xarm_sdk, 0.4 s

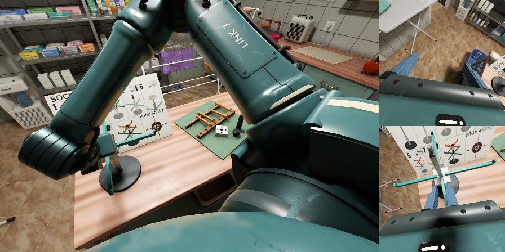R 443 -59 213, 60 -22 -77, -33 -94 1, 19. L 375 444 328, 76 14 -63, 18 -98 0, 110. Base. Head -43 44. Camera 89 -57 553, 53 -50 -69, -69 -73 0
right.set_servo_cartesian([442.9, -58.7, 213.4, 179.4, -40.0, -18.9])
right.set_gripper_position(148)
left.set_servo_cartesian([374.8, 444.2, 327.5, -179.6, -50.6, 9.8])
left.set_gripper_position(850)
base.move(0.0, 0.0, 0.0)
head.move(-43.5, 43.5)

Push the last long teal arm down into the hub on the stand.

right.set_servo_cartesian([446.6, -60.2, 207.8, 179.5, -40.0, -18.4])
right.set_gripper_position(152)
left.set_servo_cartesian([374.9, 444.5, 327.3, -179.6, -50.6, 9.9])
base.move(0.1, 0.0, 0.0)
